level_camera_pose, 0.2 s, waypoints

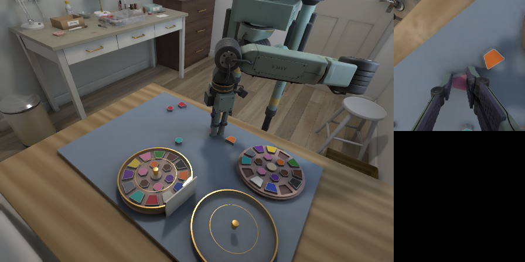R 92 441 527, 0 100 0, 30 0 -95, 25. Base. Camera 1257, 4 66 75, 100 -7 0
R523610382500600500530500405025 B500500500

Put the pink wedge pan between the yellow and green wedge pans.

R523607382500600500530500405019
